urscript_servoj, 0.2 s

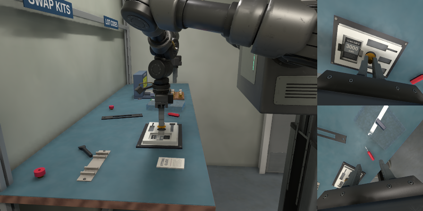R joints 128 44 -121 129 -71 18 -149, 420 -300 172, 0 0 -100, -64 -77 0, 51. L joints 106 -11 -114 98 -61 11 -151, 425 -55 51, 0 0 -100, 18 -98 0, 13. Torso joints 716. Base. Camera 291 741 344, 17 -95 -27, -98 -17 -2
servoj([2.2326, 0.7683, -2.1167, 2.2596, -1.2321, 0.3157, -2.5985]) # right
rq_move(136) # right
servoj([1.8443, -0.1922, -1.9862, 1.7170, -1.0728, 0.1969, -2.6323]) # left
rq_move(224) # left
set_torso([0.716])
set_base([0.000, 0.000, 0.0000])

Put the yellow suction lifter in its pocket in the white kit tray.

servoj([2.2326, 0.7694, -2.1169, 2.2598, -1.2320, 0.3155, -2.5992]) # right
servoj([1.8385, -0.1954, -1.9898, 1.7138, -1.0703, 0.1908, -2.6324]) # left
rq_move(233) # left
